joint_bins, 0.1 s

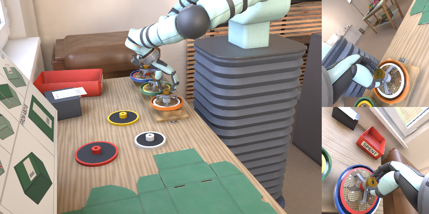R joints 16 48 -49 132 42 -119 128, 341 -221 90, 0 0 -100, 90 -43 0, 22, tips 13 20 104, 20 55 105, 5 55 105. L joints 70 27 -85 84 139 -119 -92, 345 86 90, 0 0 -100, 92 -39 0, 22, tips 13 -23 104, 20 -60 105, 5 -57 105. Torso joints 305. Base. Camera 671 1127 529, -25 -87 -42, -96 29 -2

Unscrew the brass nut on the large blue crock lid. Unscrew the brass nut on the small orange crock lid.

132 140 122 130 121 153 109 23 128 128 128 128 128 128 128 128 128 125 132 131 128 128 138 136 23 128 127 128 128 128 128 128 128 128 128 128 128 128
